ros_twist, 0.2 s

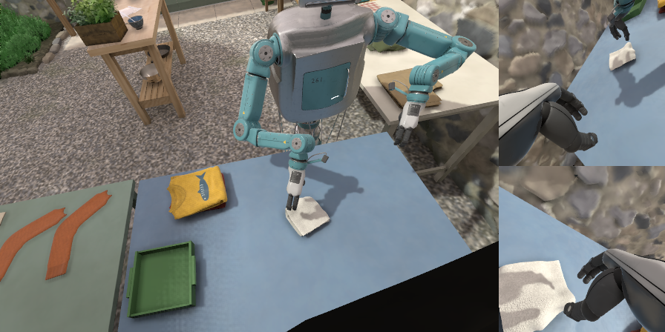R 527 -267 104, 7 -4 -100, 81 -58 7, 50, tips 15 14 124, 21 79 125, 4 79 126. L 440 162 203, 4 -2 -100, -83 55 -5, 36, tips 15 -21 124, 21 -72 125, 4 -73 125. Base. Camera 948 -444 938, -60 4 -80, 23 97 -12

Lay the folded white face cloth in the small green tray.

right_twist: {linear: {x: 0.036, y: -0.012, z: -0.028}, angular: {x: 0.19, y: 0.16, z: -0.59}}
right_gripper: {position: 0.050}
right_thumb: {thumb_x: 0.000, thumb_y: 0.000, thumb_z: 0.000}
right_index: {index_x: 0.000, index_y: 0.000, index_z: 0.000}
right_middle: {middle_x: 0.000, middle_y: 0.000, middle_z: 0.000}
left_twist: {linear: {x: 0.000, y: 0.000, z: 0.000}, angular: {x: 0.00, y: 0.00, z: 0.00}}
left_gripper: {position: 0.036}
left_thumb: {thumb_x: 0.000, thumb_y: 0.000, thumb_z: 0.000}
left_index: {index_x: 0.000, index_y: 0.000, index_z: 0.000}
left_middle: {middle_x: 0.000, middle_y: 0.000, middle_z: 0.000}
cmd_vel: {linear: {x: 0.000, y: 0.000}, angular: {z: 0.00}}
